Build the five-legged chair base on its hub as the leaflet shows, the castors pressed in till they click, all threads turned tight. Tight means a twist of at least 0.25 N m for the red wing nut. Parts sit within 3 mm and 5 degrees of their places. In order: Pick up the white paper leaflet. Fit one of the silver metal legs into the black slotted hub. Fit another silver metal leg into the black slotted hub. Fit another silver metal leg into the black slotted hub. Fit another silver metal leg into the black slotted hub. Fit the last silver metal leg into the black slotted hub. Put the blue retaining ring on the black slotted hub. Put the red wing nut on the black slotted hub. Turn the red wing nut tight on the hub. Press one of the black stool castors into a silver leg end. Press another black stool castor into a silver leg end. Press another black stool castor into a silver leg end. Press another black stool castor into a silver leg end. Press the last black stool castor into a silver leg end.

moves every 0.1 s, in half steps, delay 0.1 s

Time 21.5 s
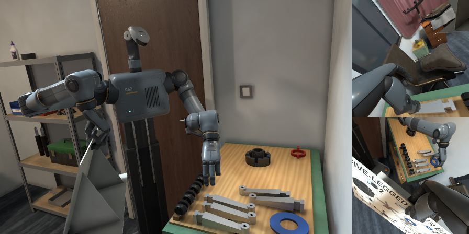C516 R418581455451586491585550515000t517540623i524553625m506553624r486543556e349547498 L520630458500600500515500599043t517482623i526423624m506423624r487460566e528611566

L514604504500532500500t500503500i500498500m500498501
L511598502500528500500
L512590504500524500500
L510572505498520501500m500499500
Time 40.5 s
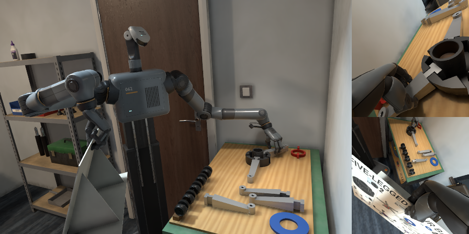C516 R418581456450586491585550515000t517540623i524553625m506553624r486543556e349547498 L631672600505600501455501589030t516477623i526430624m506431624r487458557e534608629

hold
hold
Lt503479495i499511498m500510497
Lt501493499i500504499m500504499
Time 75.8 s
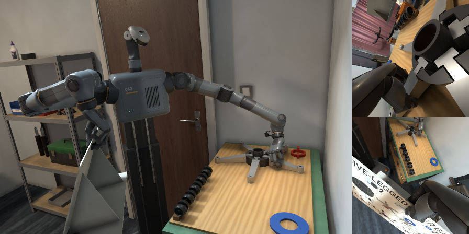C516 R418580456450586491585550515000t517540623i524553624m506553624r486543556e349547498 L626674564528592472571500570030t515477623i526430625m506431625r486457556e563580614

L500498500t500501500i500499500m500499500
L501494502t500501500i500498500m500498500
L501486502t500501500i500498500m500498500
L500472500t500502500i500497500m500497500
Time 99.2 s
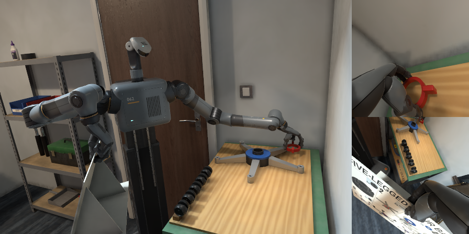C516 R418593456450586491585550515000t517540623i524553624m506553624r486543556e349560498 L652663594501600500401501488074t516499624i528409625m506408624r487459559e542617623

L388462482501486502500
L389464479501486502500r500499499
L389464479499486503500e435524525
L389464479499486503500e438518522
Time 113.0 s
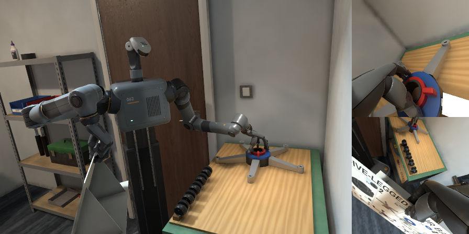C516 R418593456451586491585550515000t517540623i524553624m506553624r486543556e349560498 L603662585500600500406500467096t517512622i529395624m506394624r487460567e511626637

Lt500486502i498516501m500512500
Li499511500m500512500
Li500498499m500512500
Lt500500501i500504500m500502500
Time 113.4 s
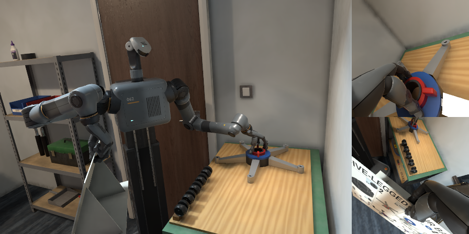C516 R418593456450586491585550515000t517540623i524553624m506553624r486543556e349560498 L603662585500600500406500467077t517500625i528406624m506407624r487460567e511626637

Lt500477502i499517501m500512500r500500498
Lt502452497i498528499m500522497r500500497
L498500501t504443492i498531498m500526495r500500497
L498506501t504443490i497533496m500528494r500500497
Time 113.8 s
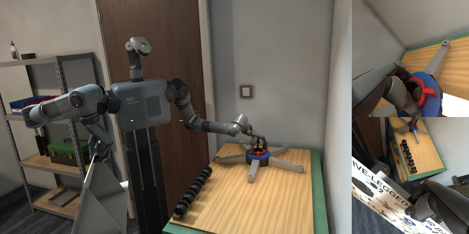C516 R418593455451586491585550515000t517540623i524553624m506553624r486543556e349560498 L603662585500600500406500467074t516498626i528408625m506408625r487460564e511626637

L501512502r500500497
L501516502500504500500r500500497
L499522503501508502500r500500497
L499522503501516502500
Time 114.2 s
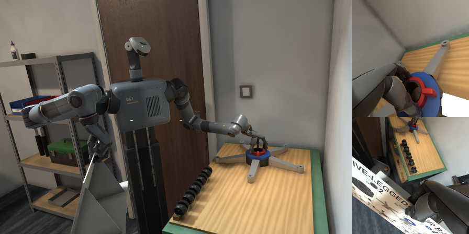C516 R417593456451587491585550515000t517540623i524553624m506553624r486543556e349560498 L603662585501600500405501470073t515498625i528409625m506409624r487460560e511625638

L499522503501524502500t505443489r500499497e495482529
L499522503501530502500
L499520503501534502500
L499520503501528502500i497532497r500499499
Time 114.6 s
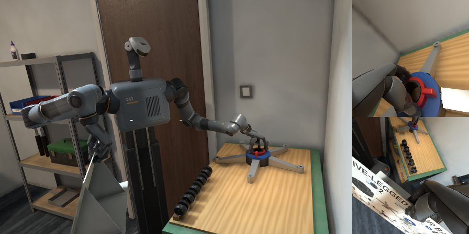C516 R417593456451587491585550515000t517540623i524553624m506553624r486543556e349560498 L603662585501600500401501489073t515498625i528409625m506409624r487459558e511621644

L501520502501518502500
L501520502499510503500
hold
hold
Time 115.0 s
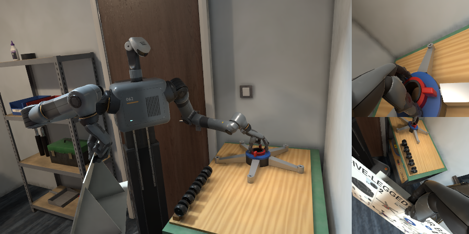C516 R417593456451587491585550515000t517540623i524553624m506553624r486543556e349560498 L603662585501600500400501497073t516498625i528409625m506409624r487458557e511620646

L501508502501498502500t503453494i498526498m500523496r500499499
L499500503501496502500t501482501i499510501m500509500r500499500
L501496502501498502500t500501500i500499500m500500501r500501500
L501494502m500499500r500501501
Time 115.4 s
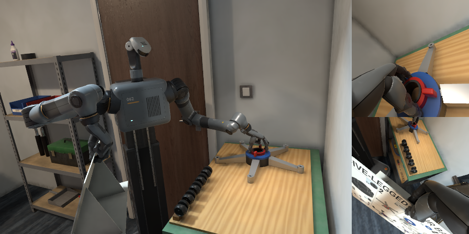C516 R418593455450586491585550515000t517540623i524553624m506553624r486543556e349560498 L603662585500600500400500495076t515500625i528408625m506408625r486458557e511620646

L498490501500500500500t500501500i500499500m500499500
L498488501t500501500i500498500m500498499
L500492500t500505499i500495500m500495500r500500501
Lt501508498i501492500m500489500r500501505
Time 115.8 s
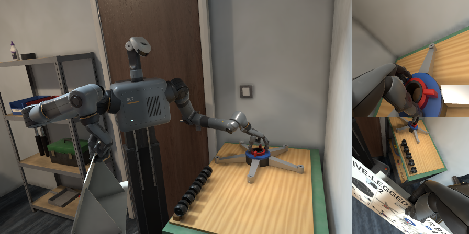C516 R418593456451586491585550515000t517540623i524553624m506553624r486543556e349560498 L603660585500600500400500495082t515502625i528404625m506404624r487458558e511620646

Lt501508498i501495500m500491500r500501505
Li500496500r500501506
Lt501502500m500499500r500500505
R501490502e500492500 L500492500e503490501
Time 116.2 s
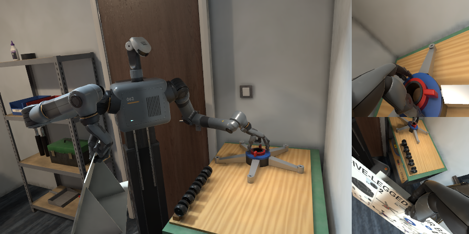C516 R418593456450586491585550515000t517540623i524553624m506553624r486543556e349560498 L603660585500600500400500495096t516510623i529397624m506396625r487460565e511620646

R500476500e500478500 L500478500r500500502e503476501
R500460500e502464499 L501462502e501464502
R501448502e501458497 L501452502e501458502
R501446502e501456497 L498448501e502458499
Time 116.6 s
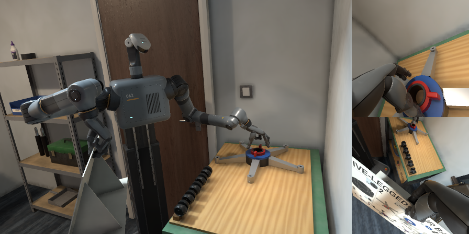C516 R418585455450586491585550515000t517540623i524553624m506553624r486543556e349553498 L603652585500600500400500495096t517510623i529396624m506396625r487460566e511613646

R501454502e502460499 L498456501e500460500
R500462500e500462500 L500462500e500462500
R500464500e500462500 L501464502e500462500
R500462500t509539477e500462500 L501464502e500462500
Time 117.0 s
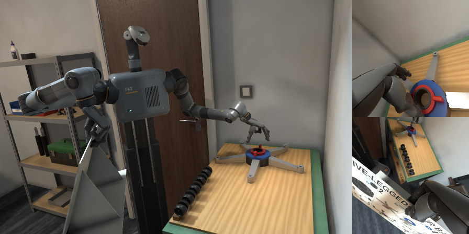C516 R418576455451586491585550515000t517540623i524553624m506553624r486543556e349544498 L603643585500600500400500495096t517510623i529396624m506396625r487460566e511604646

R501460502e500464500 L500464500e500462500
R501460502e500462500 L500462500e499462498
R501470502e498462501 L500470500e497462499
R500484500e498476501 L501486502e497474499
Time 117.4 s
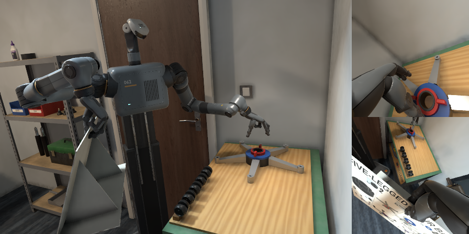C516 R418568456451586491585550515000t517540623i524553624m506553624r486543556e349536498 L603635585500600500400500495096t517510623i529396624m506396625r487460566e511596646

R500496500 Le498490501
hold
hold
hold
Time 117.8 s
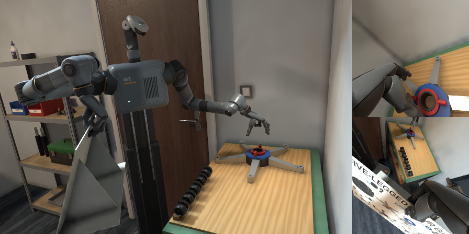C516 R418568455451586491585550515000t517540623i524553625m506553624r486543556e349535498 L603635585500600500400500495096t517510623i529396624m506396625r487460566e511595646

L482502485500508500500t500498501i500503501m500501500
L463504466500518500500t500493501i499508501m500507500
L446506447500528500500t500488500i499512500m500512500
L432508433500536500500t500495500m500511500
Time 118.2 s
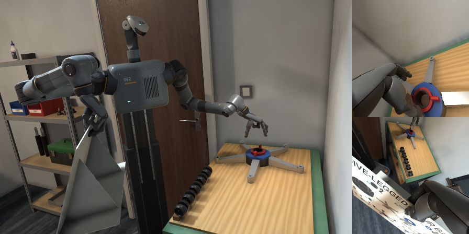C516 R418568456450586491585550515000t517540623i524553625m506553624r486543556e349535498 L596636579500600500400500507082t517502624i528405626m506402625r487460566e509594647

L420510422500542500500t500497499i500501499m500505500e492490513
L414512418500546500500t500495500i500501500m500502500
L413512416499546503500t500481500i499508500m500508499r500500498
L413512416499546503500t499499500i500501500m500501500r500500501
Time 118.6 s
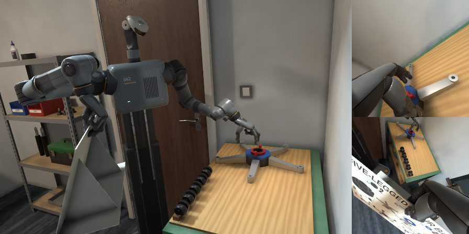C516 R418568455451586491585550515000t517540623i524553625m506553624r486543556e349535498 L578639561501600501408500539067t517493624i527411625m506410624r487460566e508593649

L413512414498548501500r500500501
L411512415498548501500r500500501e528502488
L412512416499546503500t500504500i500499500e534506482
L413512416499546503500e537512472
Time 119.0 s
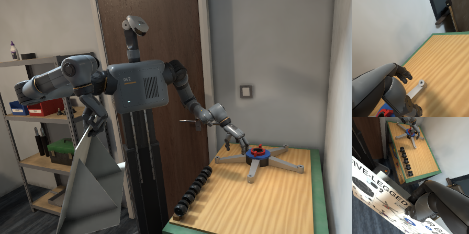C516 R418568455451586491585550515000t517540623i524553625m506553624r486543556e349535498 L558641543501600500427500569072t516497624i528409625m506409625r487460567e513594646

L415512415498546501500e537516462
L413512414500546500500e539518455
L413512414501546502500
L413512414499546503500
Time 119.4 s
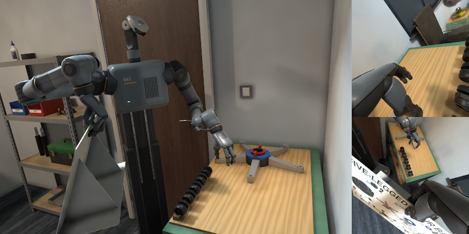C516 R418568455451586491585550515000t517540623i524553625m506553624r486543556e349535498 L541643526501600500451500587073t516498624i528409625m506409625r487460567e519597639

L413512416499546503500
L413512416499546503500
L413512414498546501500
L413510414498546501500
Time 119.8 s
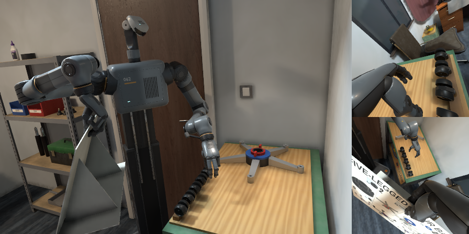C516 R418568455450586491585550515000t517540623i524553625m506553624r486543556e349535498 L520647506501600500489500599073t516498624i528409625m506409625r487460567e528603619

L413510414499546503500
L413512414501546502500
L419512418501544502500
L426510426499540503500
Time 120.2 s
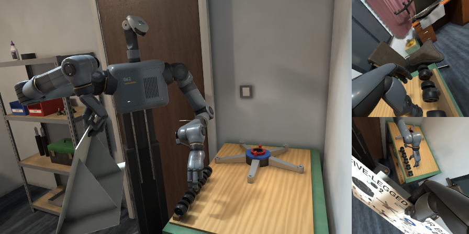C516 R418568455450586491585550515000t517540623i524553625m506553624r486543556e349535498 L501650488501600501523499597073t516498624i528409625m506409625r487460567e531604597

L439510441498532501500
L453512455498524501500
L468512469499516503500
L483512483499510503500
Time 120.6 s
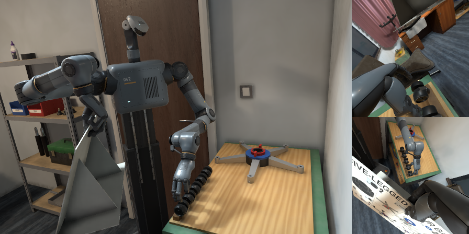C516 R418568455451586491585550515000t517540623i524553625m506553624r486543556e349535498 L490652477501600500542499591073t516498624i528409625m506409625r487460567e530603583

L493506492
hold
hold
hold
hold
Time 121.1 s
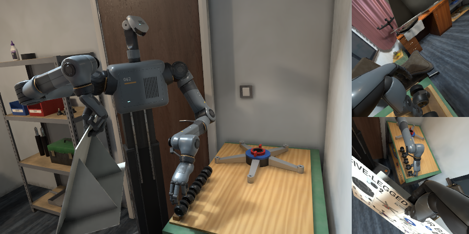C516 R418568455450586491585550515000t517540623i524553625m506553624r486543556e349535498 L489653476500600500543500590073t516498624i528409625m506409625r487460567e530603582

L499512492500512500500t500496500i500505500m500505500
L499524484499522498500
L502540487499516498500t500496500
L502550495t500495500i500502500m500502500
